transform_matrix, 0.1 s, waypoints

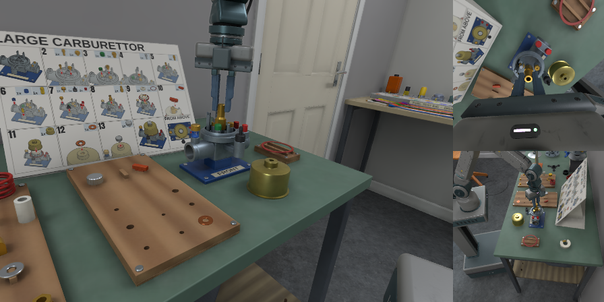R 528 -240 130, 0 0 -100, -93 -36 0, 16. Camera 236 237 243, 46 -81 -36, -85 -52 7
matrix: 0.364 -0.931 -0.001 0.528 -0.931 -0.364 0.002 -0.240 -0.002 0.000 -1.000 0.130; gripper: 0.016

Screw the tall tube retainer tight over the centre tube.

matrix: -0.345 -0.939 0.001 0.528 -0.939 0.345 -0.006 -0.241 0.006 -0.003 -1.000 0.131; gripper: 0.012
